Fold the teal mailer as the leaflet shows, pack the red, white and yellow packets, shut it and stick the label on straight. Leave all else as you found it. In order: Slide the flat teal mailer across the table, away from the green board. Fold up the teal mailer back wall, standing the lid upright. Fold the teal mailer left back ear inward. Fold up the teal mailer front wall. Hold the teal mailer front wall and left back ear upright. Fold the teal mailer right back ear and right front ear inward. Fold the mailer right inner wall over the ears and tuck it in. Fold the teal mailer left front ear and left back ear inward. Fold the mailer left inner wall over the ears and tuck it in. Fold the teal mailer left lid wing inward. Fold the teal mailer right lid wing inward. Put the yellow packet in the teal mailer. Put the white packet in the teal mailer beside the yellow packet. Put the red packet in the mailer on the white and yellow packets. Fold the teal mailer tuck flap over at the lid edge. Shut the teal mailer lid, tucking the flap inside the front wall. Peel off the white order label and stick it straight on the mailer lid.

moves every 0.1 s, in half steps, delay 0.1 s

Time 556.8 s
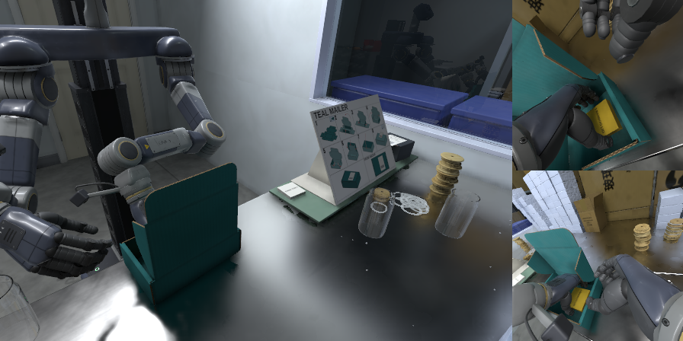C528 R432589347554561557572501431042t515518624i521575625m504575625r487576621l472578609e355605390 L452616366508599506430501572080t515501624i522407625m504405625r488406622l473410609e466582450

L498422528498500502500
L504444558501500506500l500498499
L509462584498500510500
L514472599494500511500
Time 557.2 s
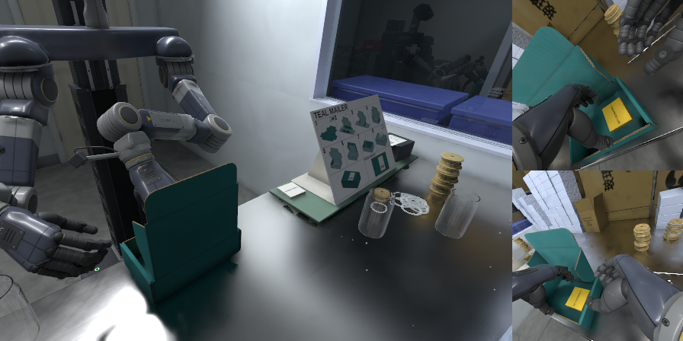C528 R432589347554561557572501431042t515518624i521575625m504575625r487576621l472578609e355605390 L451601374506600505430501572080t515501624i522405625m504406625r488406622l473406607e471577451

L524478603494502509500e546534565
L534484601497502505500e545530568
L548488594499500504500e540528572
L564492585500502502500e537526579
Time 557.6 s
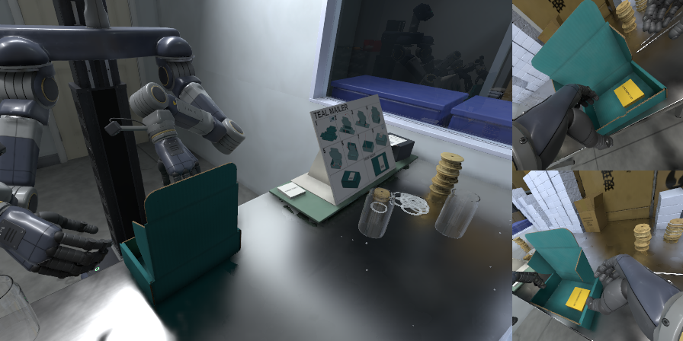C528 R432589347554561557572501431042t515518624i521575625m504575625r487576621l472578609e355605390 L457596396501600500431501572080t515501624i522405625m504406625r488406622l473407608e481585465

L573494580e536522585
L573494580502502500500
L576492575502502500500
L582494568502504500500
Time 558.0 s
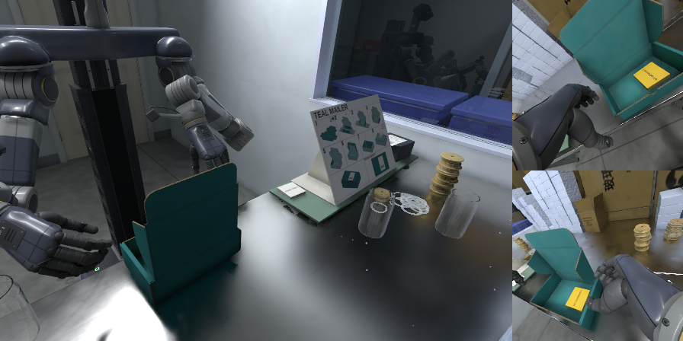C528 R432589347554561557572501431042t515518624i521575625m504575625r487576621l472578609e355605390 L473595414500600500432500573080t515501624i522405625m504406625r488406622l473407608e488590483

L588496557500504500500e511510584
L594496548500506500500
L597498543500506500500
L597498543500506498500
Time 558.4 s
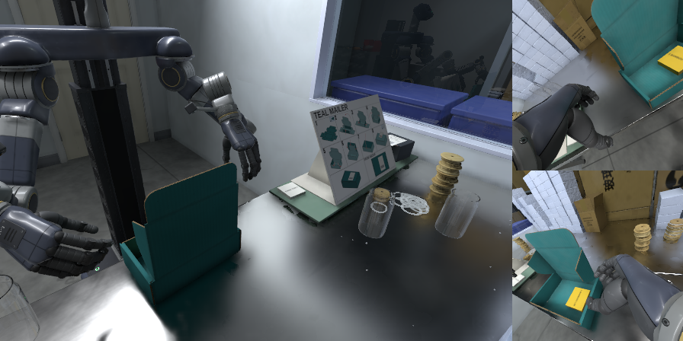C528 R432589347554561557572501431042t515518624i521575625m504575625r487576621l472578609e355605390 L494594426500600500435500576080t515501624i522405625m504406625r488406622l473407608e490593502

L599498543500506498500
L600498541500506500500e505490546
L594510542500506500500e502494541
L587528542500506498500e490506537
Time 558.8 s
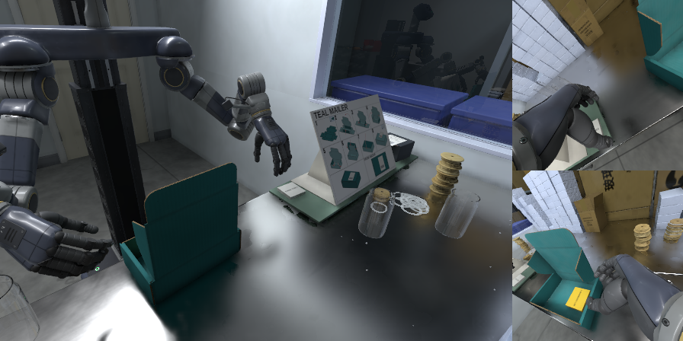C528 R432589347554561557572501431042t515518624i521575625m504575625r487576621l472578609e355605390 L516594435499600500439500579080t515501624i522405625m504406625r488406622l473407608e490593513

L570542539e481516531
L549550530
L530552521
L517552516
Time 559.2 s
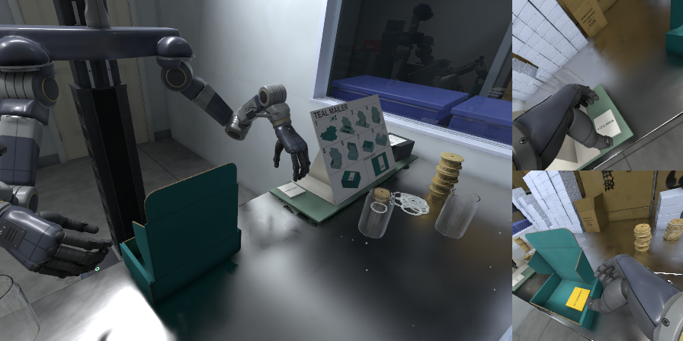C528 R432589347554561557572501431042t515518624i521575625m504575625r487576621l472578609e355605390 L530604443500600500441500581080t515501624i522405625m504406625r488406622l473407608e486596520

L508538512
L503516505
hold
L498498502500502500500
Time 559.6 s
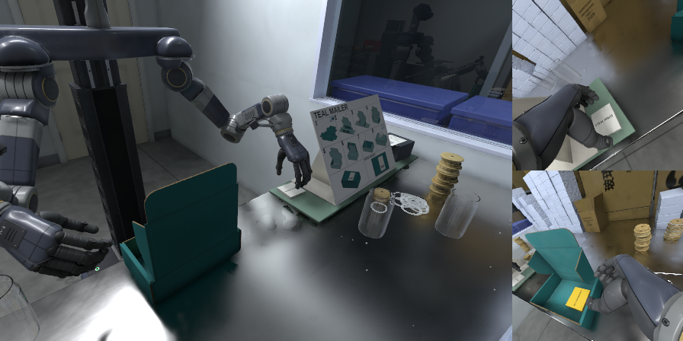C528 R432589347554561557572501431042t515518624i521575625m504575625r487576621l472578609e355605390 L532611445500600500441500580080t515501624i522405625m504406625r488406622l473407608e482600522

hold
hold
L498514500
L498538498
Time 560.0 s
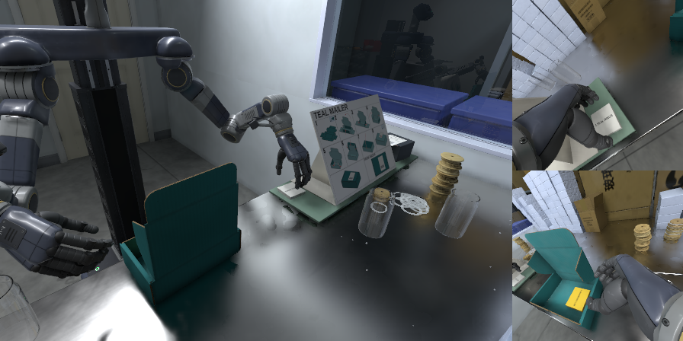C528 R432589347554561557572501431042t515518624i521575625m504575625r487576621l472578609e355605390 L532611445500600500441500581080t515501624i522405625m504406625r488406622l473407608e482600522

L500548498
L500542500
L498528502
hold
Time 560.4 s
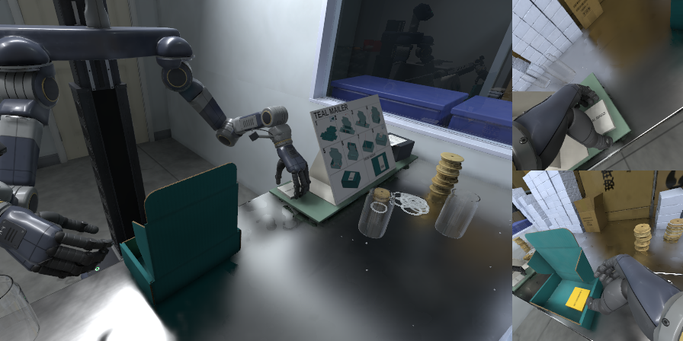C528 R432589347554561557572501431042t515518624i521575625m504575625r487576621l472578609e355605390 L532620444500600500441500581080t515501624i522405625m504406625r488406622l473407608e478604522

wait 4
L498500500m501500500
hold
hold
Lt500494500i499507500m500505500r500505500l499506502
Lt500487500i499514500m500512500r500512500
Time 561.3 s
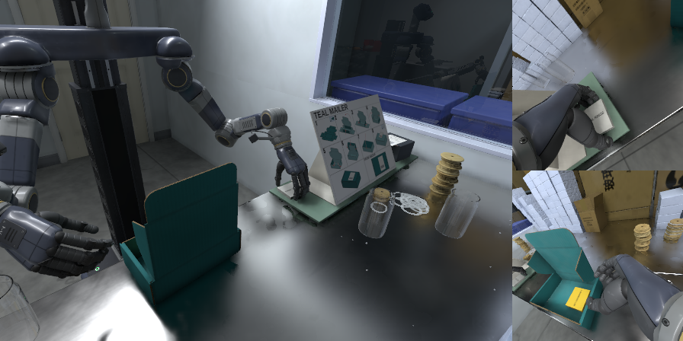C528 R432589347554561557572501431042t515518624i521575625m504575625r487576621l472578609e355605390 L532621444500600500441500581080t515501624i522406625m504406625r488406622l473407608e477604522

Lt500488500m500512500r500512500l500505501
Lt500499500i500506500m500505500r500505500
Lt500497500i500502500m500499500r500500499l499502499
Lt500491500i500503500m500499500
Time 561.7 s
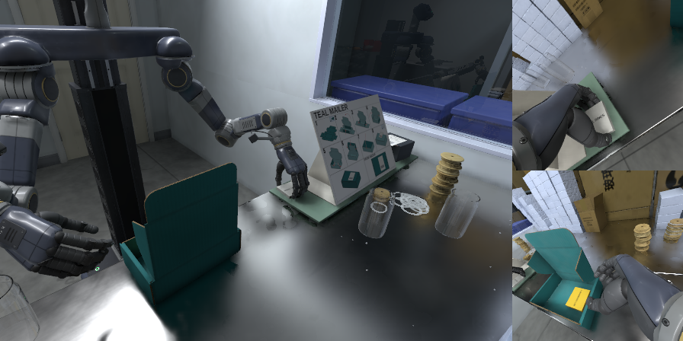C528 R432589347554561557572501431042t515518624i521575625m504575625r487576621l472578609e355605390 L532621444500600500441500581065t515496624i521416625m504415625r488415622l474417611e477604522

Lt500488500m500501500
Li500504500r500501501
Li500506500m500502500r500502501l500501499
hold
